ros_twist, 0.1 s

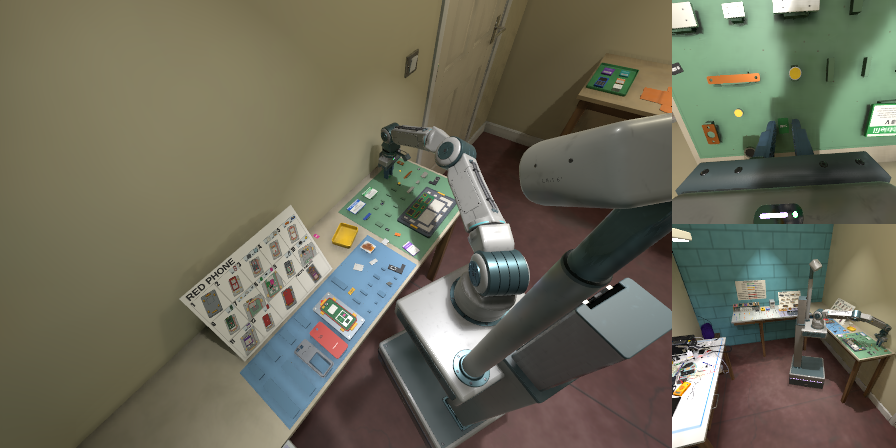R 743 -119 12, 0 0 -100, -41 91 0, 22. Base. Camera -121 480 985, 58 -21 -79, -43 -90 -8

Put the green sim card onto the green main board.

twist: {linear: {x: 0.000, y: 0.000, z: 0.000}, angular: {x: 0.00, y: 0.00, z: 0.00}}
gripper: {position: 0.022}
cmd_vel: {linear: {x: 0.000, y: 0.000}, angular: {z: 0.00}}
